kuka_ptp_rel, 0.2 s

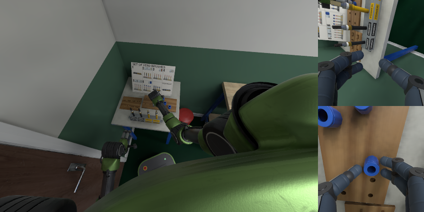R joints -6 13 75 -21 -52 -146, 611 -197 49, 2 -1 -100, -94 34 -2, 31, tips 0 -24 146, 12 24 147, -12 23 147. L joints -25 -31 137 0 -98 -1, 350 93 193, 67 -33 -66, -60 29 -75, 26, tips 0 22 145, 12 -21 147, -12 -21 147. Torso joints 785. Base. Head -22 60. Camera 94 -25 924, 46 -19 -87, -38 -92 0

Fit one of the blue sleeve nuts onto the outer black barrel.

R: PTP_REL {A1 0.07, A2 -0.08, A3 -0.14, A4 -0.03, A5 0.23, A6 0.03}
R: GRIP(30.7)
L: GRIP(26.0)
